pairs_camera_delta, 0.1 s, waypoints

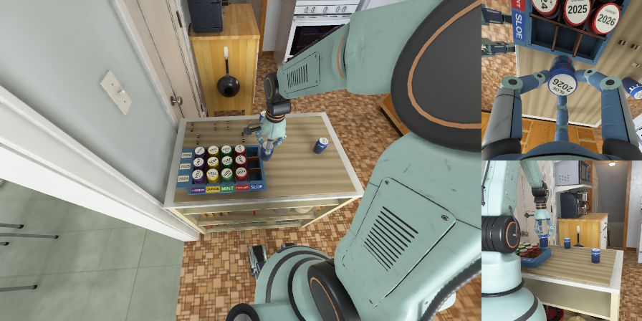R 107 -56 622, 1 53 85, 20 -83 52, 41, tips 0 -28 146, 25 16 146, -24 14 146. Base. Head -4 58. Camera 684, 0 -53 -85

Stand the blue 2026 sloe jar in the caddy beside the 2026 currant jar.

position x=-34 y=-28 z=+26 rotation rx=+0.2 ry=-1.0 rz=+0.1 grip=-14 thumb thumb_x=+0 thumb_y=+22 thumb_z=-10 index index_x=-27 index_y=-16 index_z=-14 middle middle_x=+25 middle_y=-14 middle_z=-13 | base forward=+0 left=+0 turn_left=+0.0 | head pan=-0.1 tilt=-0.1
